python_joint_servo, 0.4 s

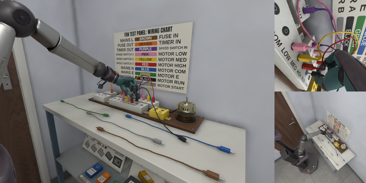R joints -5 32 -1 87 -75 40 42, 671 -103 87, 3 -73 -68, 100 0 5, 1, tips 15 36 124, 16 58 125, 6 45 62, -10 43 56, -22 42 51. Torso joints 536. Base. Camera 107 -543 302, 77 59 -25, 60 -80 0
arm.servo_j([-0.089, 0.561, -0.017, 1.526, -1.313, 0.705, 0.740])
arm.gripper.move(0.001)
arm.move_thumb(0.015, 0.036, 0.124)
arm.move_index(0.016, 0.058, 0.125)
arm.move_middle(0.006, 0.045, 0.062)
arm.move_ring(-0.010, 0.043, 0.056)
arm.move_little(-0.022, 0.042, 0.051)
torso.move(0.536)
base.move(0.000, 0.000, 0.000)

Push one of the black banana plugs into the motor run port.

arm.servo_j([-0.097, 0.576, -0.027, 1.535, -1.334, 0.696, 0.773])
arm.gripper.move(0.000)
arm.move_thumb(0.016, 0.047, 0.120)
arm.move_index(0.018, 0.046, 0.121)
arm.move_ring(-0.011, 0.044, 0.055)
